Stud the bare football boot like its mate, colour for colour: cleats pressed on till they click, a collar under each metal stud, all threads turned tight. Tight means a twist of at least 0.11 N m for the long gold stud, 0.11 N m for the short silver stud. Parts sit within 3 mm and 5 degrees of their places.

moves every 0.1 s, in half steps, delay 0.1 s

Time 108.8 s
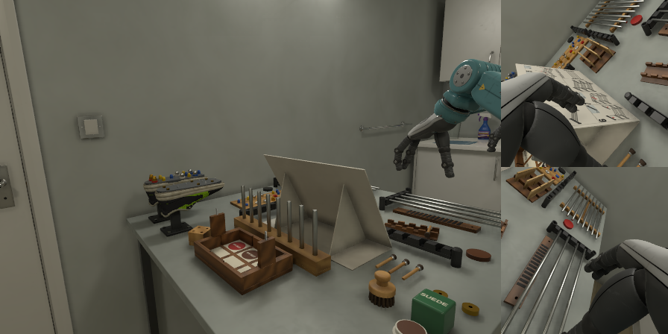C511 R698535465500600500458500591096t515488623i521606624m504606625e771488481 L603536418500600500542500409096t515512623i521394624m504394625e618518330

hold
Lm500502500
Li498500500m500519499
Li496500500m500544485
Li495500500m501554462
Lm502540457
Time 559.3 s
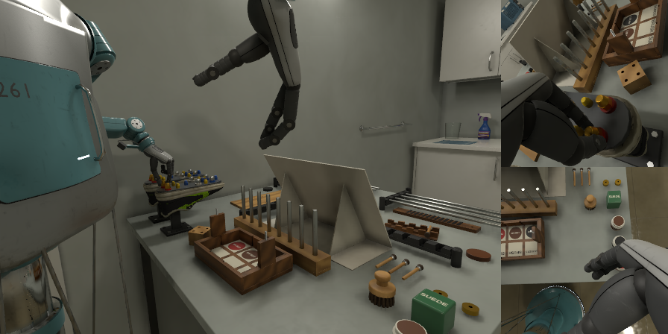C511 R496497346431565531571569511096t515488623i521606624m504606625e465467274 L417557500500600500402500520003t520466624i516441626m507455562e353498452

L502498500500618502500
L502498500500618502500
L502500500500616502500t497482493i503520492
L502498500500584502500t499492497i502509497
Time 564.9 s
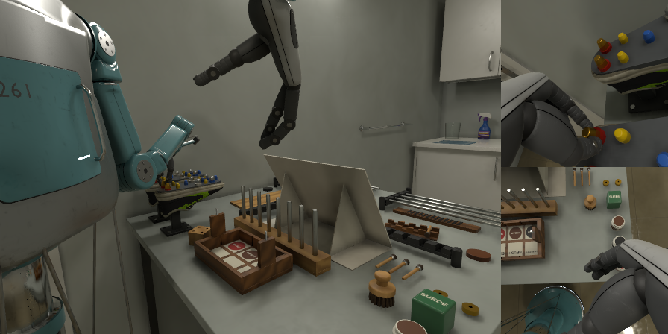C511 R496497346431565531571570511096t515488623i521606624m504606625e465467274 L417557499500600500591500458002t515465624i516440625m507456570e419534423

L498498504500606500500e281460522
L500500504498602500500i500518493m500500497e293426539
L500500504498602498500e315402542
L498500502498610498500t505479492i501517493m500500497e344388533
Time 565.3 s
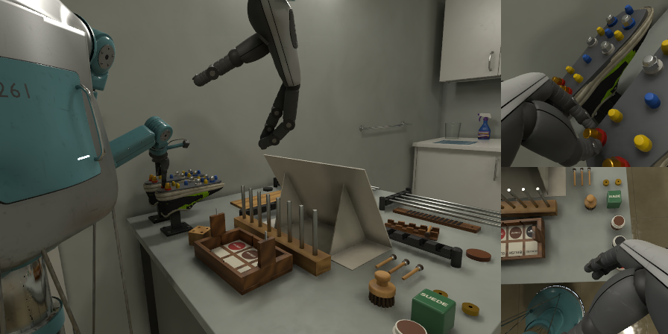C511 R496497346431565531571570511096t515488623i521606624m504606625e465467274 L417557499499600501536501407003t514467624i518441625m507456567e376527425

L498500502498618498500
L500502502498622498500
L500500502498620498500t501479492m500499499e422356581
L500500504500604498500e461400567
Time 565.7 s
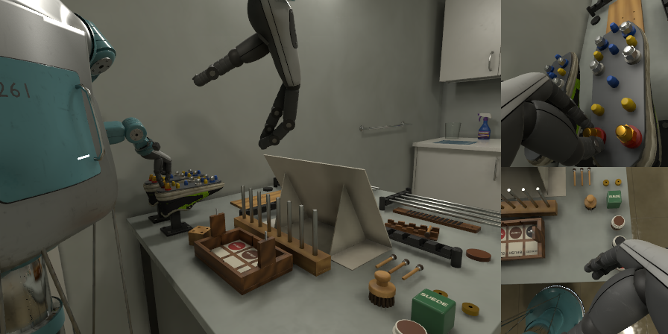C511 R496497346431565531571570511096t515488623i521606624m504606625e465467274 L417557499499600500455499410003t517466624i516441625m507456564e348502434

L500500504500586498500e491458539
L500500504500580498500e509490533
L502500504500586498500e519506541
L502500504500592500500e535534537
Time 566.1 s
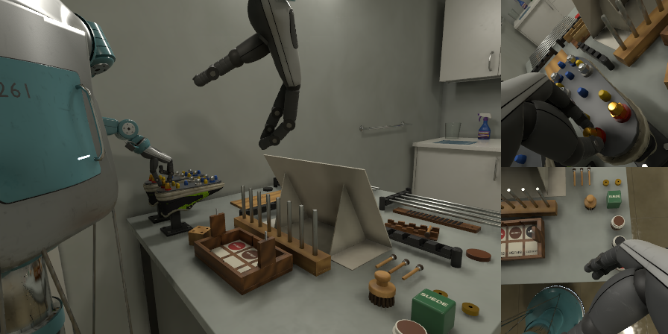C511 R496497346431565531571570511096t515488623i521606624m504606625e465467274 L417557499499600500409499458003t517466624i516440625m507455563e344489445

L502500504500600500500e557564537
L504500504500612500500e580576549
L504500502498620500500e586554569
L504500502498624500500
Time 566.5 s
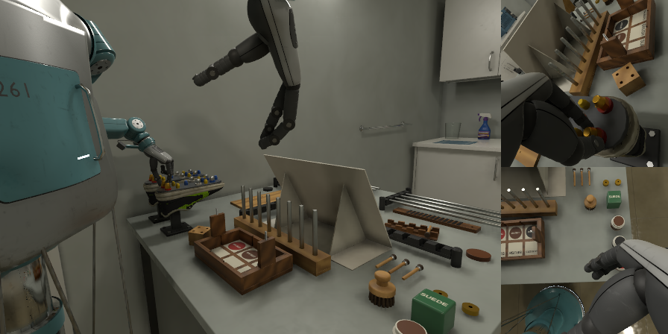C511 R496497346431565531571569511096t515488623i521606624m504606625e465467274 L417557499500600501404500528003t518466624i516440625m507455563e354500452

L504500502500626502500
L504500500500626502500
L502500500500602502500t499489496i501511496e552464566
L502500502500554502500t500499500i500501500
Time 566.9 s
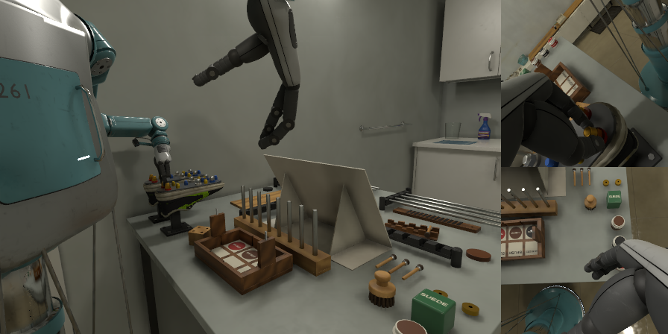C511 R496497346431565531571569511096t515488623i521606624m504606625e465467274 L418557499501600500461500592003t518466624i516440625m507455563e368497470

L502500502500518502500t500501500i500499500
Lt499502500i500499500
Lt499502500i500499500
Lt499502500i500498500
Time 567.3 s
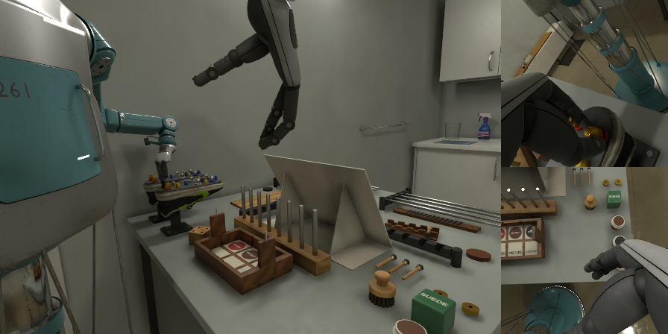C511 R496497346431565531571569511096t515488623i521606624m504606625e465467274 L418557499500600500485500599006t519468624i515438625m507455563e372495474

Lt499503500i500497500
hold
Lt499502500m500502503
Lt499501500m500501504
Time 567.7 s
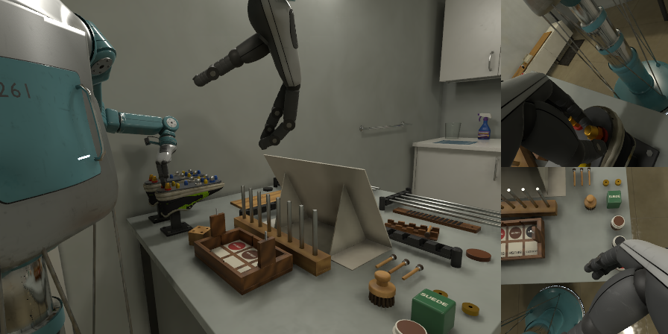C511 R496497346431565531571570511096t515488623i521606624m504606625e465467274 L418557499500600500485500599010t518471624i515435625m507455563e372495475

L500498500500478500500t498501500m500501508
L500494500500434500500
L498492500500400500500m499499504
L496494500500386500500m499500502
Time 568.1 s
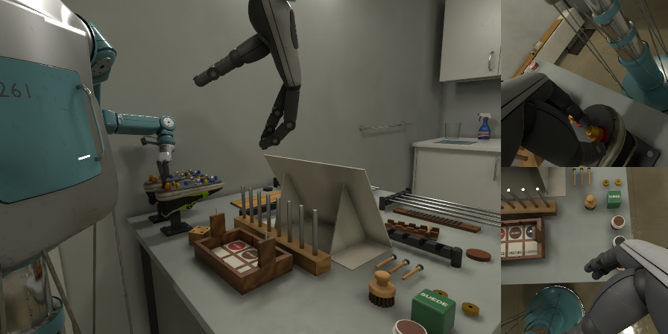C511 R496497346431565531571570511096t515488623i521606624m504606625e465467274 L418556499500600500465500594011t516472624i515435626m507457571e369496471

L498498502500384500500m500500502
L498500502500384500500m500500502
L498500500500384500500m500500502
L498500498500384498500
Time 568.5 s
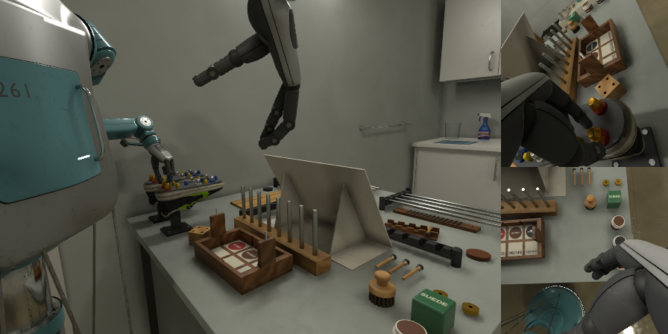C511 R496497346431565531571570511096t515488623i521606624m504606625e465467274 L418556500499600500407499537011t516472624i516435626m506457573e358503454

L498500498500386498500
L500500498500388500500
L500500500500390500500e502522426
L500500500500392500500e502514448
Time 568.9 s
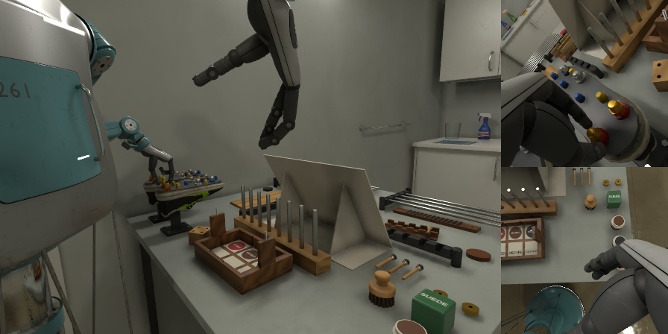C511 R496497346431565531571570511096t515488623i521606624m504606625e465467274 L417556499499600500410499457011t516472624i516435626m506457574e354510433

L498500498500392500500e509516469
L500500498500390500500e523526488
L500500500502386500500e535530515
L500500502502384502500e557542531
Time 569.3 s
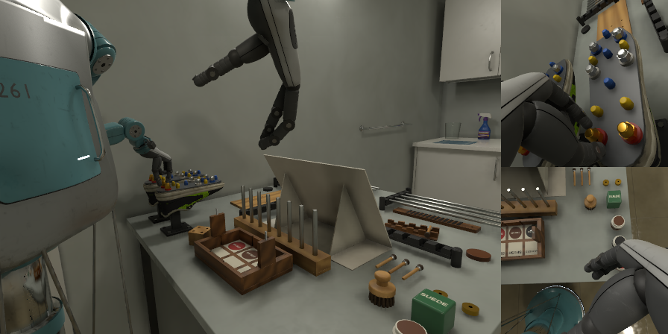C511 R496497346431565531571570511096t515488623i521606624m504606625e465467274 L417556499500600499466499406011t516472624i516435626m506457574e357514426

L498500502502382502500
L498500502500382502500e620568524
L500502498498386502500
L502504500500406502500e620544518
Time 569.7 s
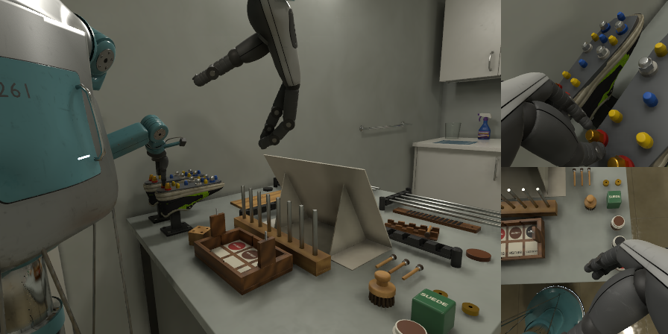C511 R496497346431566531571569511096t515488623i521606624m504606625e465467274 L417556499501600500547500412011t516472624i516435626m506457574e374525430

L502506500500426502500e637540487
L500506500498436502500e652530471
L500506496496448502500e629514477
L500506496498472502500
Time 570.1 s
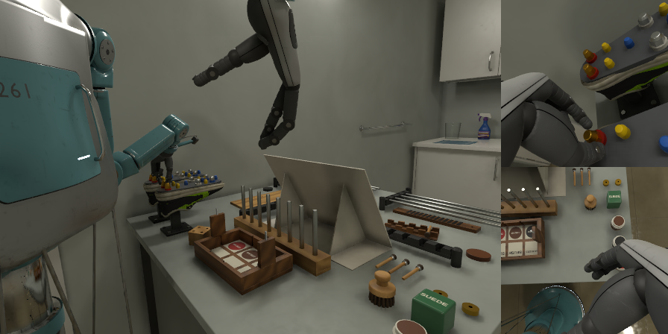C511 R496497346431566531571569511096t515488623i521606624m504606625e465467274 L417556499501600501588500453011t516472624i516435626m506457574e402533429

hold
hold
L500500500
L502500500500498500500
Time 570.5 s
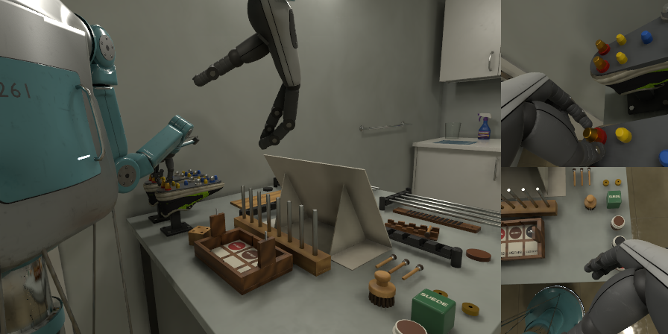C511 R496497346431565531571569511096t515488623i521606624m504606625e465467274 L417557499500600500593500464011t516472624i516435626m506457574e410534428

L502500500500482500500e542498500
L502500500500466500500t500498500i500502500e574492502
L502500500498472500500t500495500i500505500
L502500500500488500500i500505500
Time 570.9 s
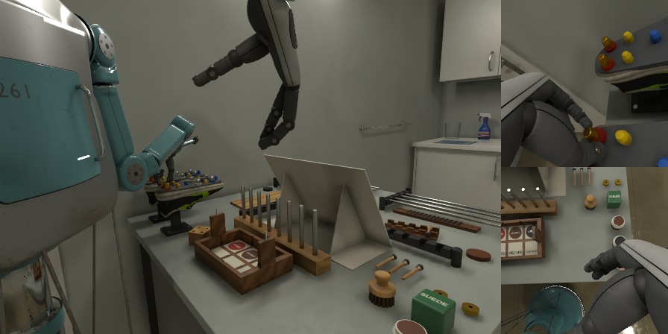C511 R496497346431565531571570511096t515488623i521606624m504606625e465467274 L417557499500600500597500476011t516472624i516435626m506457574e418533428

L498500500t500495500i500501500
L500500500500500500500t500496500
Lt499500500i500503500
Lt500493497i501510497m500500499
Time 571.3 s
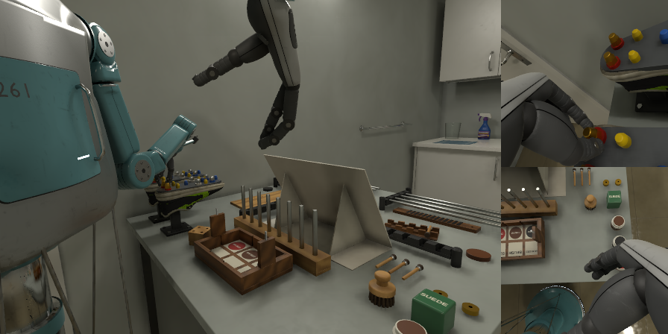C511 R496497346431565531571570511096t515488623i521606624m504606625e465467274 L417557499500600500598500481005t516467625i516437626m506457574e420533428

Lt501486495i503518494m500500497
L500500500500504500500t502480492i504522491e507500493
L500500500500542500500t502481493m500500497e481506469
L500498502500584500500m500500497e412512457
